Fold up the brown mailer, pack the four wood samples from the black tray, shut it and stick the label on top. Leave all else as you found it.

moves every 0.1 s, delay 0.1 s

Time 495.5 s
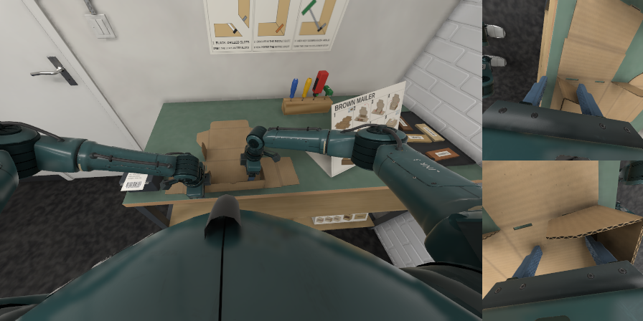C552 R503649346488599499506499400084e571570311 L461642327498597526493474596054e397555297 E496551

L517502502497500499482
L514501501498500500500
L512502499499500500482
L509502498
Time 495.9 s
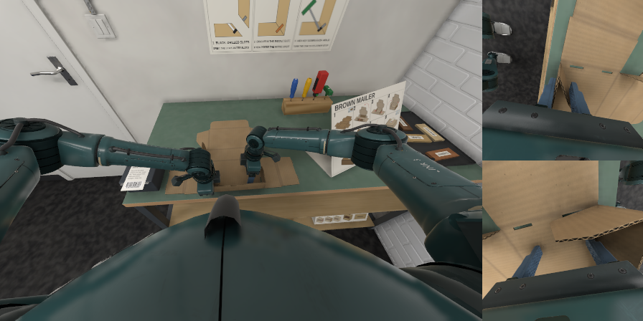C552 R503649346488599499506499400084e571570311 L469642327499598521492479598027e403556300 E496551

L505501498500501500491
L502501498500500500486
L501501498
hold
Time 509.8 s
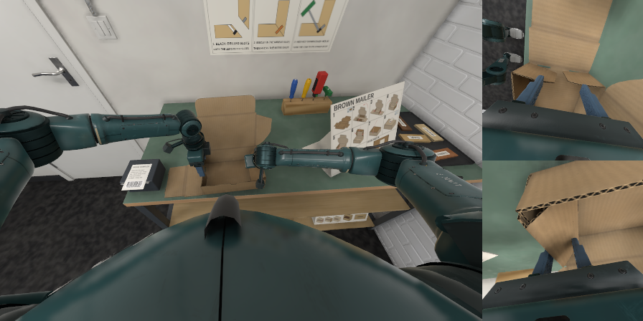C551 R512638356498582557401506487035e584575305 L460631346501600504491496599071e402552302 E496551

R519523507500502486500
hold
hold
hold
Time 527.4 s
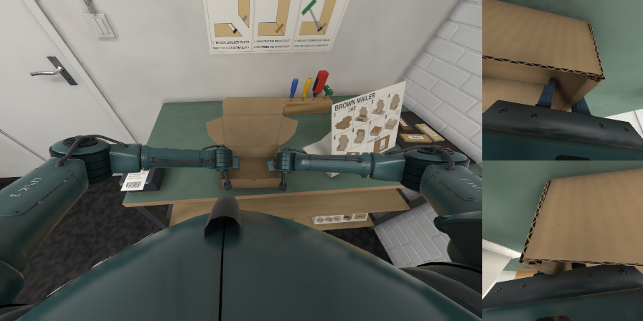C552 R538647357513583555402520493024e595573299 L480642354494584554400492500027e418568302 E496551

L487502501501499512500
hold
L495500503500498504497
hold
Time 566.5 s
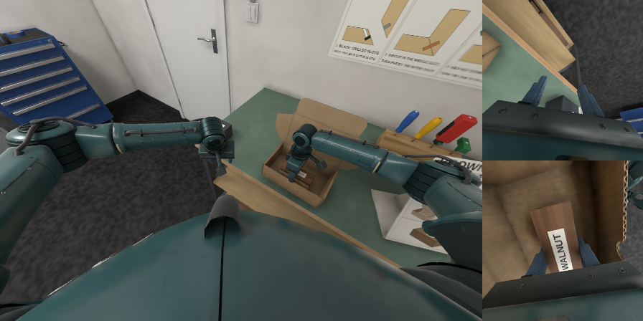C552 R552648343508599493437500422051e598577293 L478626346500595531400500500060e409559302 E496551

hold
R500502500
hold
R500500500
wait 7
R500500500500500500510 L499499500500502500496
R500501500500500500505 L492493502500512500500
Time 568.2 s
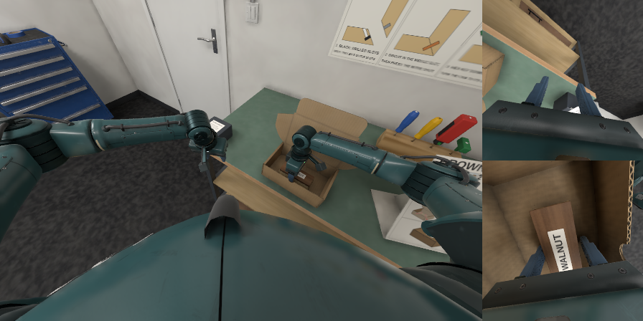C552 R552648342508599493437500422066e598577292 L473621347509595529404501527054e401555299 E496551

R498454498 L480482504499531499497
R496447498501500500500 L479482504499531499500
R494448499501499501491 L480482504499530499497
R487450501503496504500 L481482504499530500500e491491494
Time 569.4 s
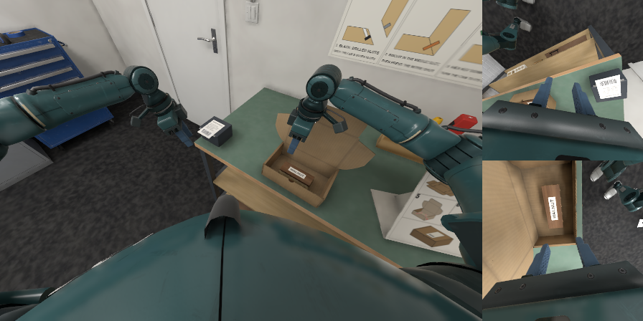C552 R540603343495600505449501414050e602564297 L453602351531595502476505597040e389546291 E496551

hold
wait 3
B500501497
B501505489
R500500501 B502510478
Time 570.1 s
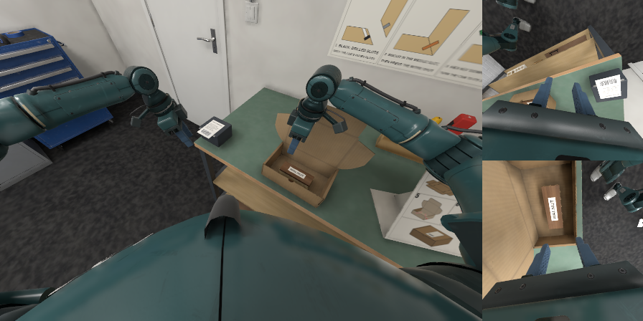C552 R540603343495600504449501414050e602564297 L453602351531595503476505597040e389546291 E496551

B504515466
B505519454
B507523444
B508527435
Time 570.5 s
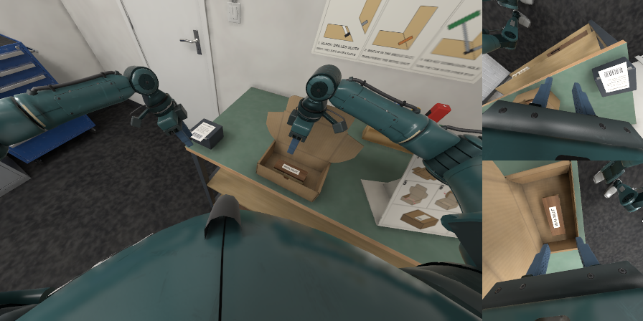C552 R540603344495600504448501414050e601564299 L453602351531595503476505597040e388546289 E496551

B509530429
B509532424
B510533421
B510534420
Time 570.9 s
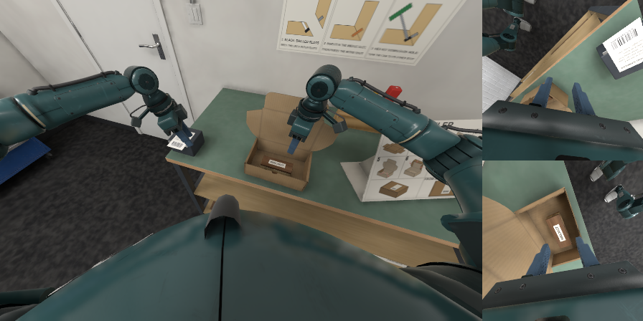C552 R540603344495600504448501414050e601564300 L453602351531595502476505597040e389546288 E496551

B510533420
B510532423
L500500500 B509530427
B508528434
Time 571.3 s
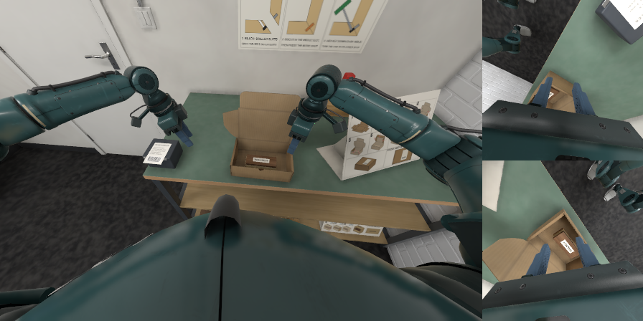C552 R540603344495600505449501414050e601564299 L453602351531595502476505597040e389546288 E496551

B507524442
L500500500 B506520452
B504516462
B503511474
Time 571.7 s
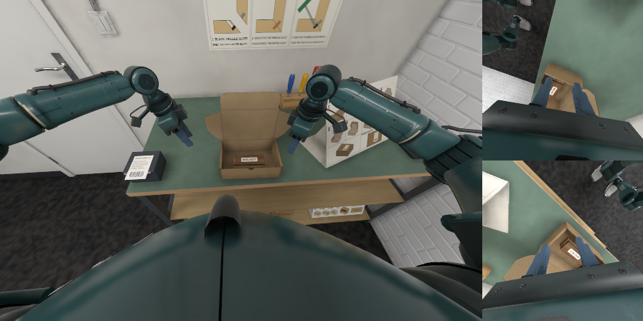C552 R540603344495600504449501414050e602564298 L453602351531595502476505597040e389546290 E496551

B501506485
hold
hold
hold
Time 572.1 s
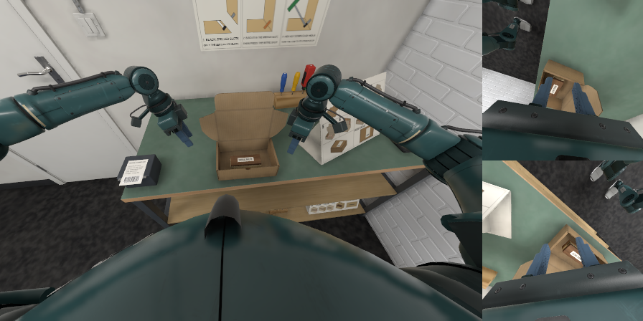C552 R540603344495600504448501414050e602564297 L453602351531595502476505597040e389546291 E496551

R500500500
hold
hold
R502492520500491503497 L496493516502503494500
R503484540500481507500 L491487533504507488500
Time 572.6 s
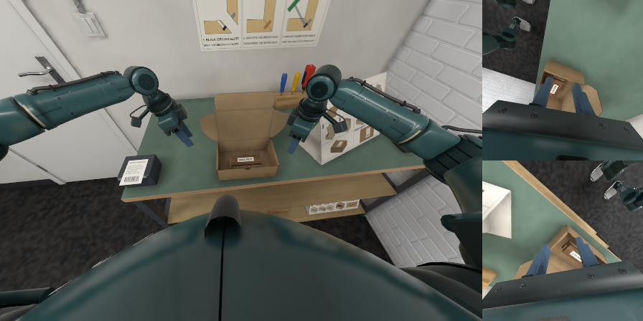C552 R540603344495600504450501414050e602564297 L453602351532595503476505597040e389546291 E496551

R503480550500477509500 L489486542505509485500
R503481548500477508495 L493489542505508485500
R504481548501477508500 L501496542505507484500
R503484548501478508500 L507503539504505485500
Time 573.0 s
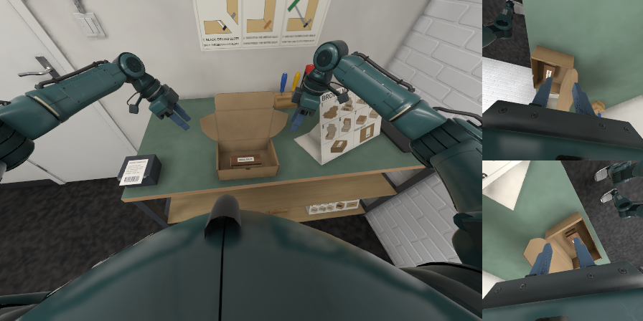C552 R541595364481598500480496402042e595560303 L450596369552585504489502599040e394550295 E496551

R501491546502482508500 L507506525503502491500
R499498542503486507500 L504503510
R498500533503489505500 L500500501501500500500
R498500518503494503497
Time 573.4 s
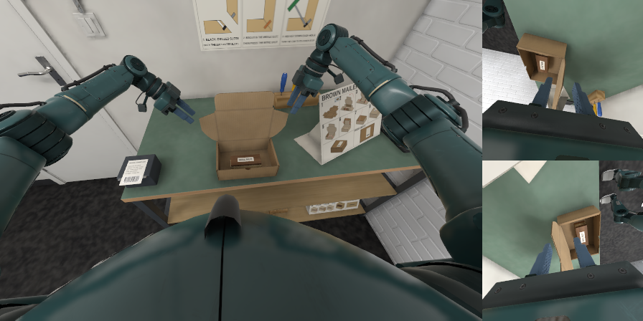C552 R541591383470595497505498400042e581553312 L452598377561579505492500600040e404553301 E496551

L500500500
hold
hold
hold
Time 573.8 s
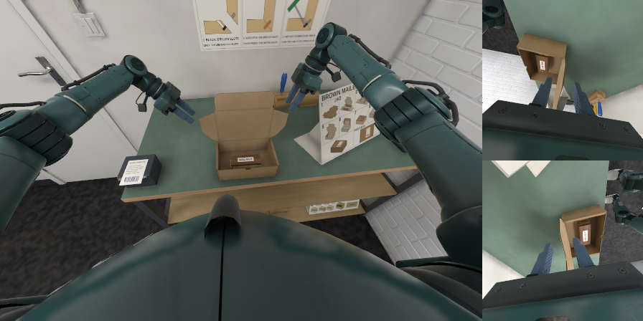C552 R541591385469595498508500400039e576551314 L452598377561579505492500600040e404553301 E496551

hold
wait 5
L500499500
hold
hold
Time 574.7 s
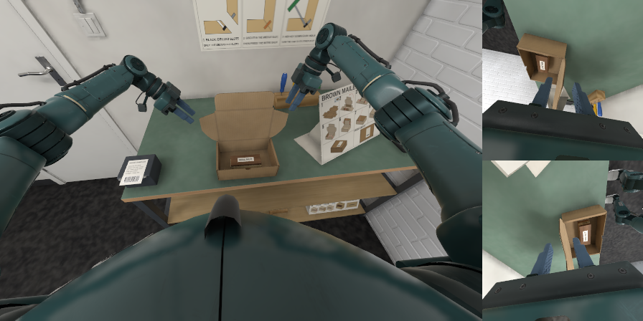C552 R541592385469595498508500400039e576551314 L452598377561579505492500600040e404553301 E496551

hold
R495516501499499499489 L510513502499500500489
R490530502498499499480 L518525503498500499480
R489532502497499500500 L519527504
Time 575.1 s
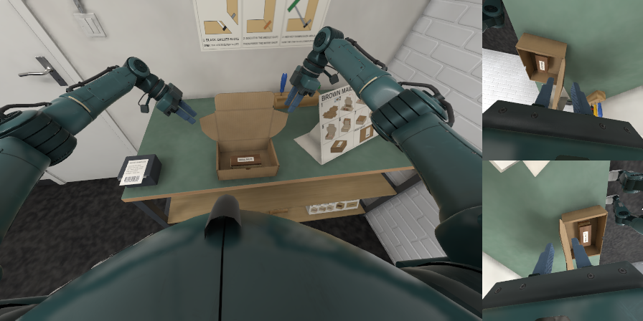C552 R540596386470595496509499400030e575552315 L455601378561579504493501600030e406554302 E496551

R493522502498499500485 L513519503499500500485
R495513500500500500500 L509511501
R498507500501500500489 L505506500500500500489
R499503500 L502503500
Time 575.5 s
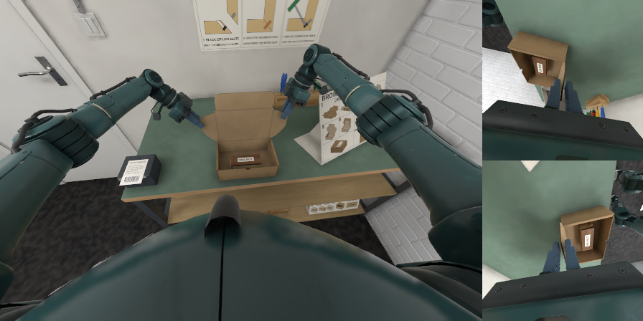C552 R537604386469595494510497401007e570555316 L460608379562579503493502600006e413557304 E496551

R500501500500500500500
hold
R500501500500502500500 L501501500499499500500
R499501498500509500500 L501501497499491501500e480499491
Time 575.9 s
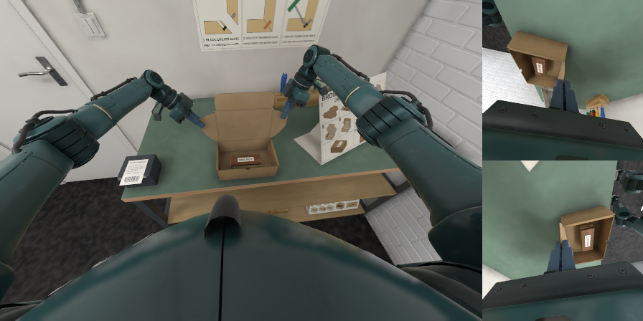C552 R537604386469595495509497400002e570555315 L460608379562579503492502600002e413558304 E496551

R499501494500518500500 L502501493500482501500
R498501491501523500500e530513489 L504501490500477501500
R497501491501526499500 L505501490500475501500
R496500491500527500500 L506501490500473501500
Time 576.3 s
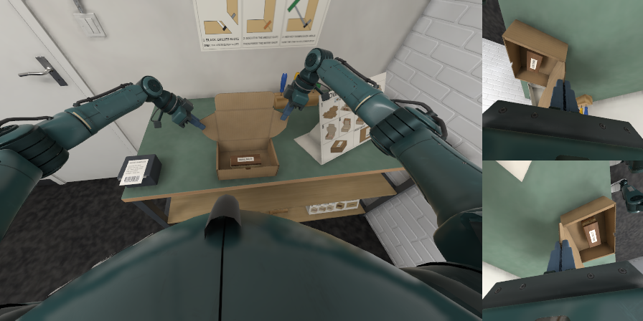C552 R537604383470595503483498401002e578559312 L461608376558579519467502594002e401558298 E496551

R495500490501528500500 L507501490500472501500e479486488
R494500490501527500500 L508501491500473501500
R493500490501527500500 L509501491500473501500
R492500491501527500500 L509501491500473501500
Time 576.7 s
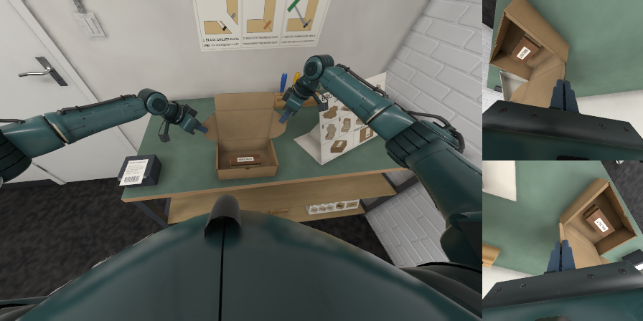C552 R535605379474595515446499416002e587564307 L463608371546579541432501574002e391554292 E496551

R492501491502527501500 L510502492501474500500
R492501491503527501500 L511502492502474500500
R492501491503527501500 L512502493502473500500
R491502491504527502500e502505497 L512503494503473500500
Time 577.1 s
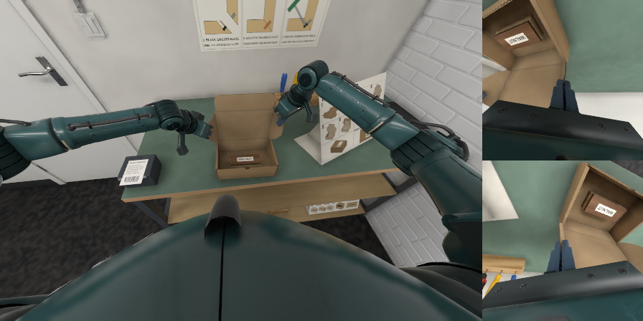C552 R533605375482595527418501443002e591567304 L467609367526577558409499542002e391553293 E496551

R491502491506526502500 L512503494506474499500
R491503490508525503500 L511505493508475499500e525515512
R492504489509525504500 L511505493509475498500
R494508487514521505500 L510508491513478498500
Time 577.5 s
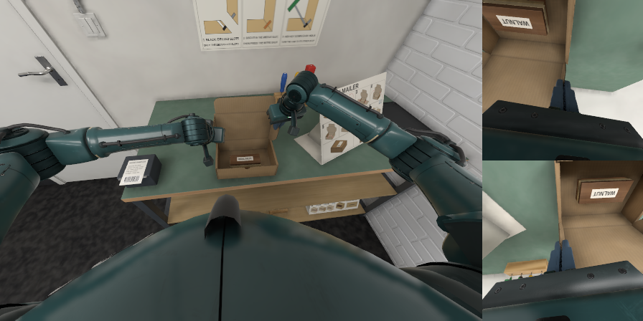C552 R529606371492591541402501479002e591570302 L472610364503571571400499505002e400559297 E496551

R495511484519516505500 L508512489519483499500
R498515482524510505500 L506515487523490500500
R499517481526505505500 L504517486525495501500e514527494
R500519483525502504500 L502518487525498502500e513525493
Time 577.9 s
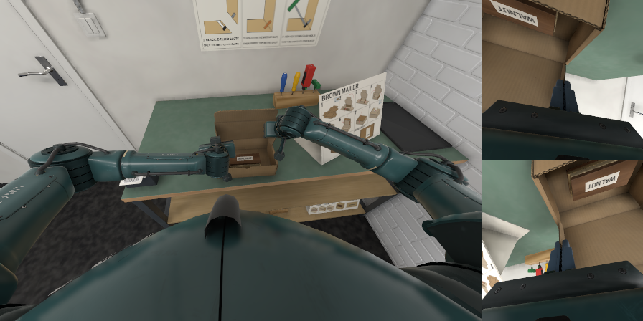C552 R528611364497575566400496499002e595578295 L475616359488548587401504484002e409570298 E496551

R500518485524500503500 L502518490523499502500e514524492
R501518488521500502500 L501517492521500502500e515524492
R500517490519500502500 L501516493519500502500e516521492
R500513493514499502500 L501512495514500502500
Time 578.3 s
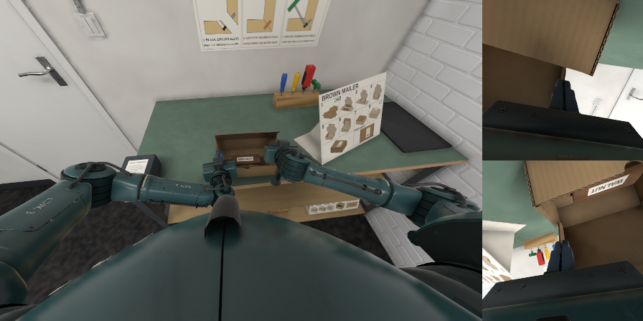C552 R528619359496549587400493499002e600587282 L475623355487516598401508485002e415580294 E496551

R499506496
hold
hold
R499500500500498498513
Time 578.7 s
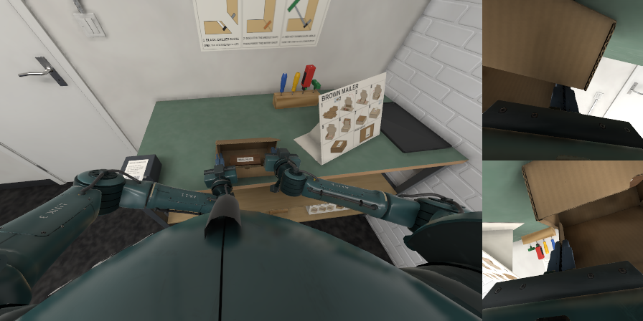C552 R528621357495541591400492498002e600590278 L476625354486507599401508486002e418585293 E496551

R500499497500497497519
R503491481500497497500
R506483466499496497513e520488489
R513477467495491494500e530472491
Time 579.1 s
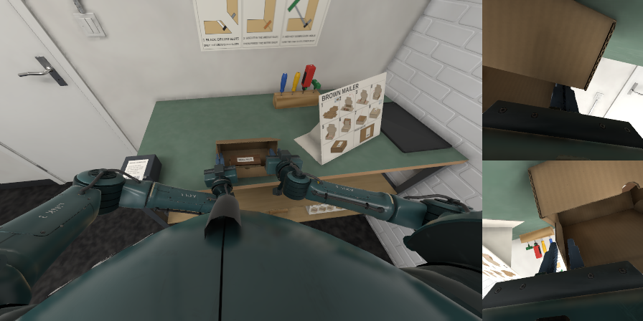C552 R529619352493541591400495494025e602589276 L476625354486508599401508486002e418585293 E496551

R518474479490485491512
R522473492486480488500 L500500500
R523474499484478486513
R518474504484477486500
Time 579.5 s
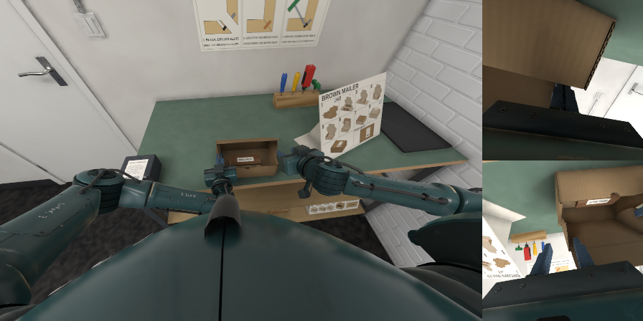C552 R536608344479556580404506471046e616573273 L476625354486508599401508486002e418585293 E496551

R511474505485477487510
R503476507487475488500
R496478507489473488509
R489480508490471488500 L500500500501500500500
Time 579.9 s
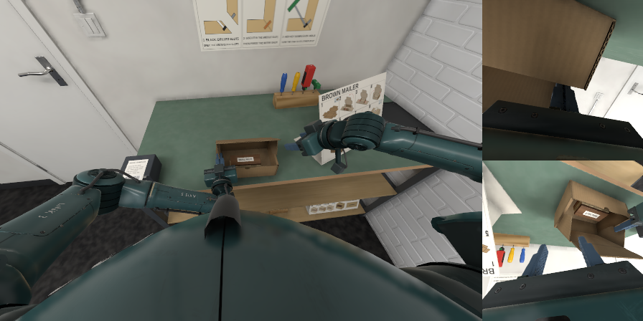C552 R540598347467575558423514438064e622556273 L476625354486508599401508486002e418585293 E496551

R484480509490471488508
R480482510490471488500
R479485510490471488506
R473489512491472490500
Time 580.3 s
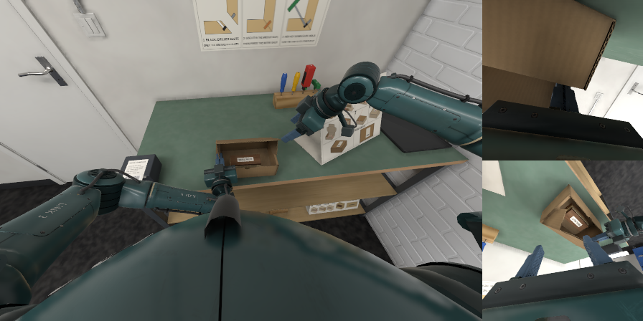C552 R533589350462587531458513410081e615552286 L476625354487508599401508486002e418585293 E496551

R465493516492474492505
R457501520493477494500
R453508521494480496500e444498538
R455515515495484498500e450500528
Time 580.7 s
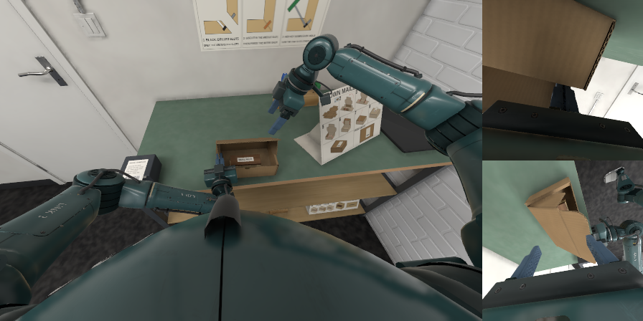C552 R517588357464593506494504400088e597551304 L476625354487508599401508486002e418585293 E496551

R460518507497488499500
R472522495499493499500
R483525485500498500503
R493528480503500500500
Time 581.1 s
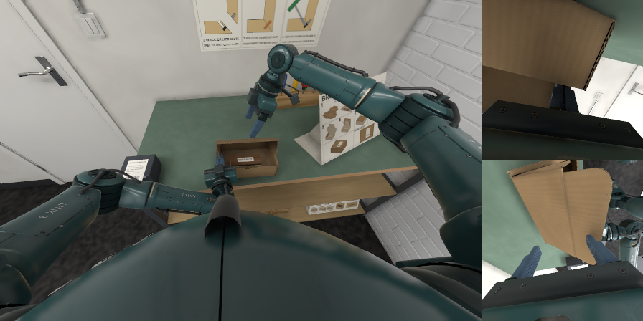C552 R502596358466594496510500401088e580553313 L476625354487508599401508486002e418585293 E496551

R499530481506500501496
R500531488510500501500
R500529498514500502481
R499523504515500502500
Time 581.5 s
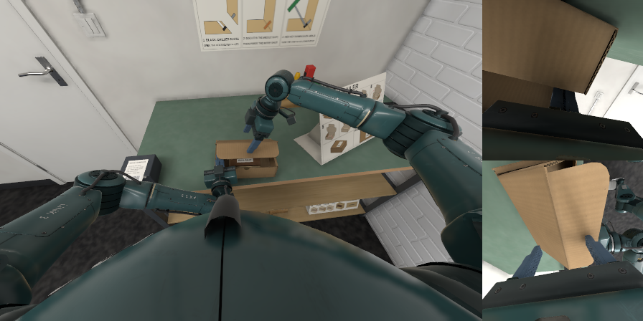C552 R501607352465594506510510401080e584559310 L476626354487506599401508486002e418585293 E496551

R499517508514500502480
R499513508513501502500
R499510508512501502479e506503496
R500507506510500501500
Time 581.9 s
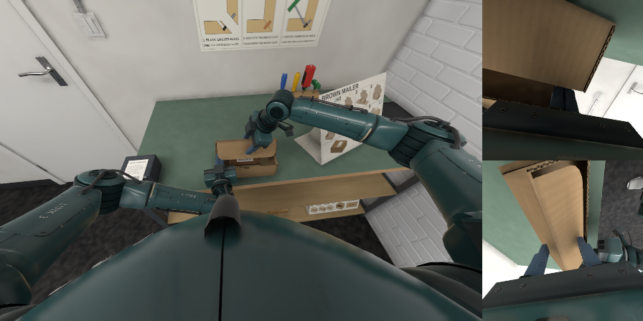C552 R501613355463590524509529405051e588563307 L475626355486508599401507485002e418585293 E496551

R501506504508500500500
R501507503
R501507503502501500500
R501507503501501500497
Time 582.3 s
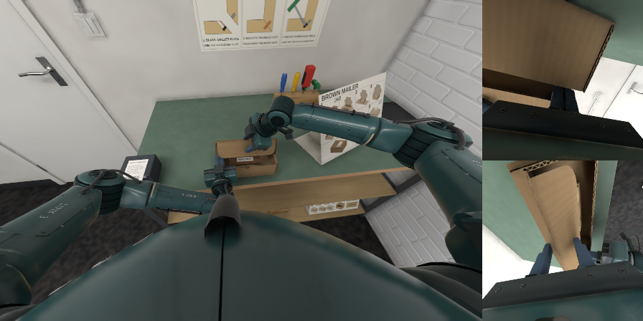C552 R501613356463587532509537408042e590563306 L475626355486508599401507485002e418585293 E496551

hold
L502497499501501500510
hold
L500499498500502501513
L502498490500503502500
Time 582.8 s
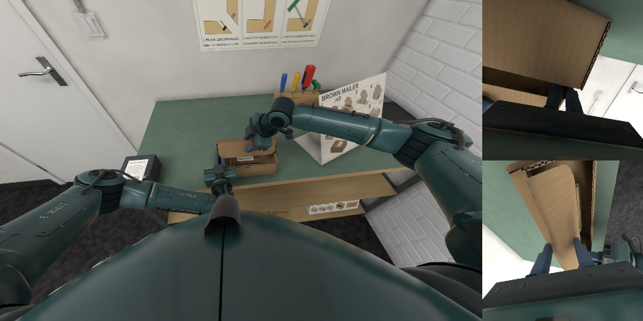C552 R501613356463587532509538408041e590563306 L475626354486507599401507485016e418585293 E496551

L502497479500503503504
L499495469500503502500e489500496
R501505502501501500496 L492493464500503501500e485499495
R502510500506501501500 L480490466e474499489
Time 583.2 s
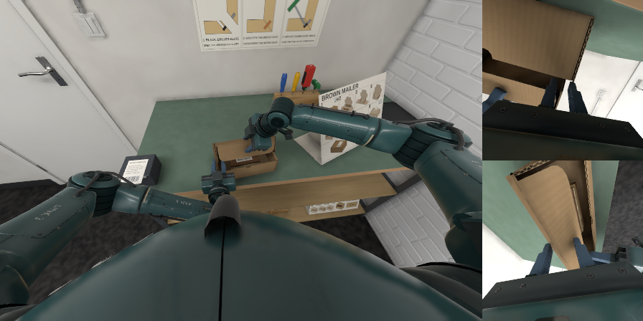C552 R500613356462587532510538408041e590563306 L475624345490508599401503490022e415585292 E496551

R502516495511501501497 L471490473e466500481
R502518492515500502500 L476494484e473500484
R501518492517500502500 L489497494
R501519492518500502500
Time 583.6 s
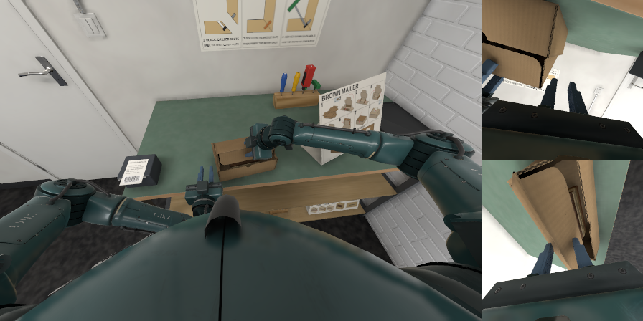C552 R501619354461579547508554416038e593567303 L466621336491507599400503491022e404584286 E496551

R500518493517500502503
R500513494503500501500
R501507496485500499510
R501502498476500498500
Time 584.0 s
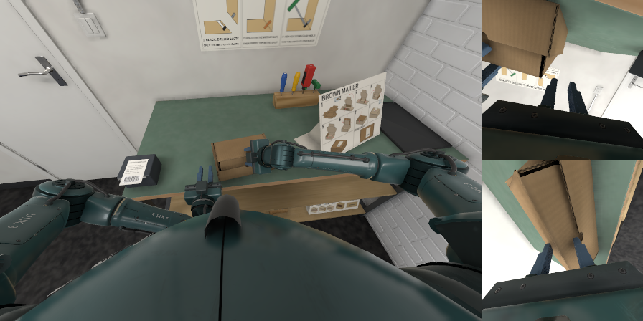C552 R501625351460573556507563423046e595575297 L465620336491507599401503491022e403584286 E496551

R501502496475500498514
R501503493478500498500
R501504491482500498517
R501506489485500498500
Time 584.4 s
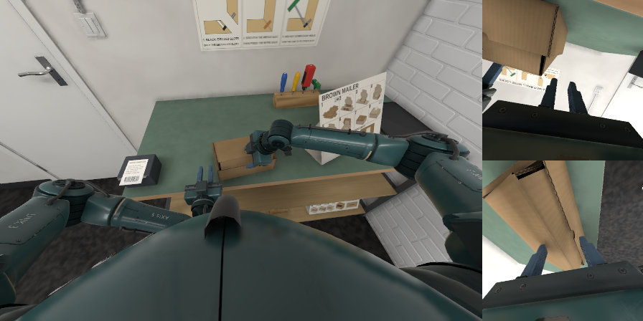C552 R502625349463588530509535407068e592568303 L465621336491507599401503490022e403584286 E496551

R501509490487500499506
R501513491490500499500
R501516493493500499500
R500516496
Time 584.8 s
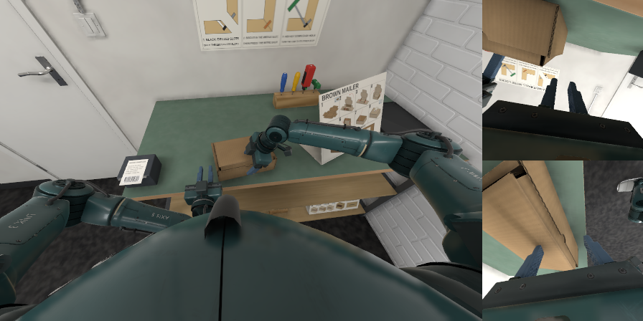C552 R502629345464592515509519402078e589568304 L466621336491507599401503490022e403584286 E496551

R500514498
R500508499
R500504500
hold
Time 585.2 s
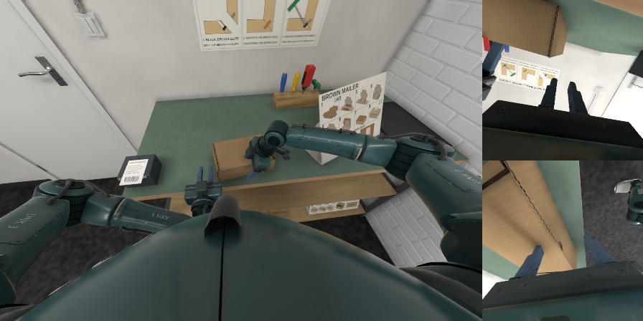C552 R502633345464592514509518402078e588570304 L466621336491507599401503490022e403584286 E496551

hold
R500489500 L480500502494506508505
R501476502498500500490e503486505 L460500503488513516510e450457490
R505468514498498500500 L449499503485515519500
R511472524496497499479 L450499503484515519505e444449468
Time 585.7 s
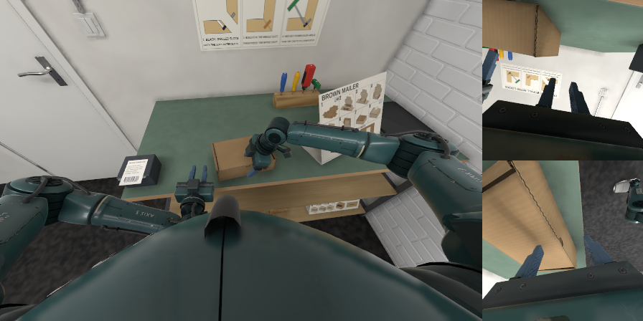C552 R502629345464593513509517402075e589568304 L457621336498514599400491500032e393576284 E496551

R517477534494496499500 L451500503483515519500e448455455
R519479539494495499482 L451500503484516518505e455458449
R520480541494495499500 L451499503484516518500e466464449
R520481541494495498482 L451499502484516518505e476469453
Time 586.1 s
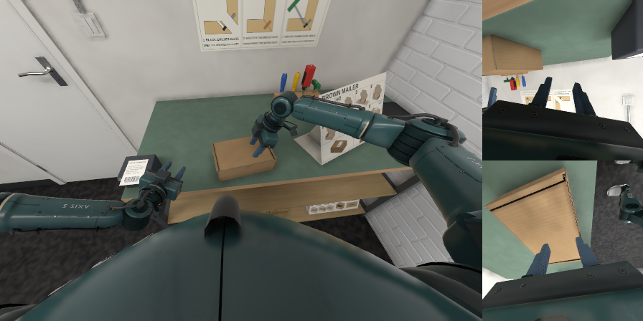C552 R508619358465593504515510402045e587561308 L437621338513538592409468526042e371557267 E496551

R519482540494495498500 L454499502485515518500e484473463
R518483538495495499500 L456500502486515517505e490476474
R513489526497497499500 L460499503487514515500
L464499503488512514500
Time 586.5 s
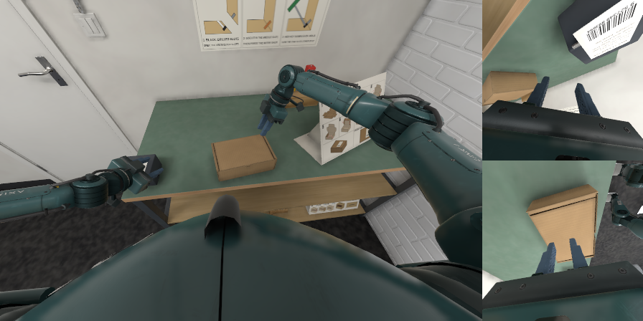C552 R516611374466594493523501403027e575556314 L417620339519561577428455553052e364545251 E496551

L466499502489511513505e502473504
R501500500 L468499502489510513500e501484501
L469499502490509512500e500492498
L472500501490510511505e501494501
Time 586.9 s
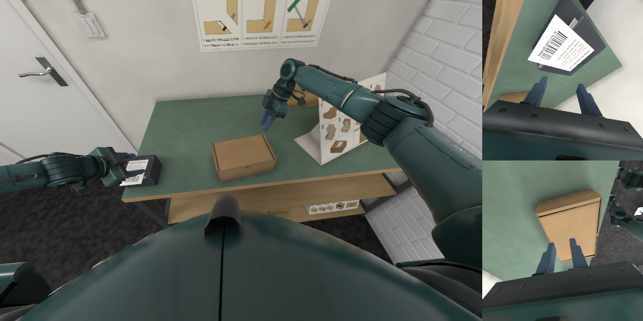C552 R518610377467594492524500403027e572555315 L402620340517575564447452570057e363535250 E496551

L467499502489511513500e501494503
L459499502487514516504e502500508
L456503502485515517500e502503509
L459509502486514516500e504506516
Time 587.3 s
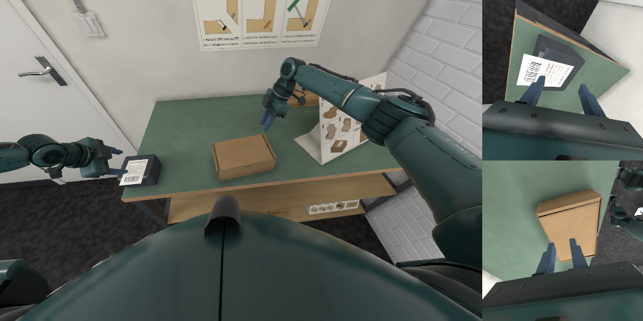C552 R518609377467594492524500403027e572555315 L387619341510587548469457584066e364534252 E496551

L469523501490510512500e504512517
Re500499500 L482540500495505506500e504521515
Re500500500 L493550499e505526514
L500548500e505528511
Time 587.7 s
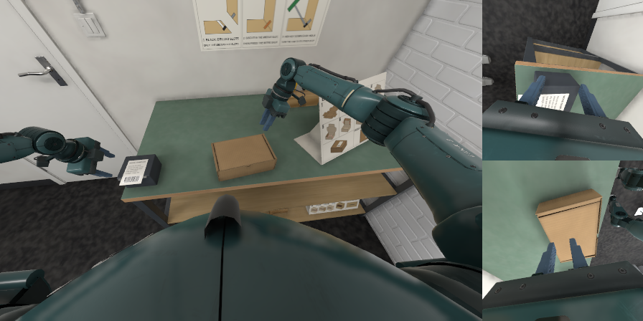C552 R518609377467594492524500403027e572555315 L374628341501594534489466593066e365539258 E496551

L509533501
L517516502
L526503504
L533501504
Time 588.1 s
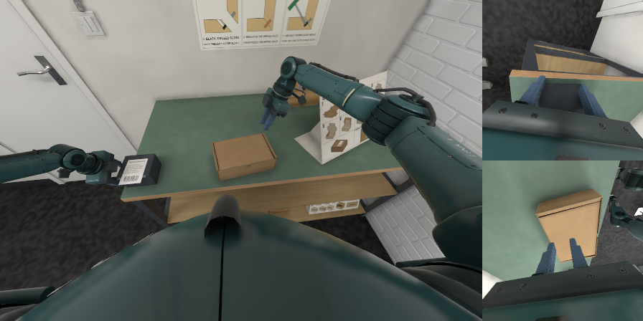C552 R518608377467594492524500403027e573554315 L378642342501594534489466593066e368546263 E496551

L545501506501501499500
L546501507
L545501507
L545501506
